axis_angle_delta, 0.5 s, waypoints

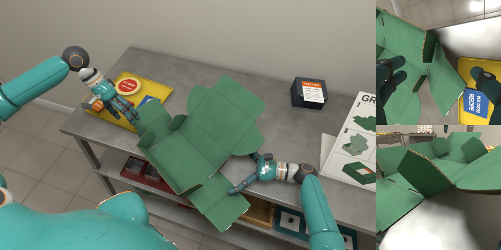R 469 -154 891, -9 99 -15, 99 9 5, 126, tips 0 -101 126, 12 102 129, -12 103 129. L 454 224 994, -3 -49 -87, 24 84 -48, 89, tips 0 54 146, 12 -52 147, -12 -52 147. Base. Camera 25 -158 1633, 58 21 -79, 34 -94 0

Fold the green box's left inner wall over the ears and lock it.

right position: 0.0 -0.1 0.0; rotation: -0.53 -0.28 -0.80 0.2; thumb: 0.0 0.0 0.0; index: 0.0 0.0 -0.1; middle: 0.0 -0.1 0.0
left position: 1.0 -10.5 1.4; rotation: 0.89 -0.18 -0.42 23.8; gripper: 8.9; thumb: 0.0 0.0 0.0; index: 0.0 0.0 0.0; middle: 0.0 0.0 0.0
base: 0.0 0.0 0.0
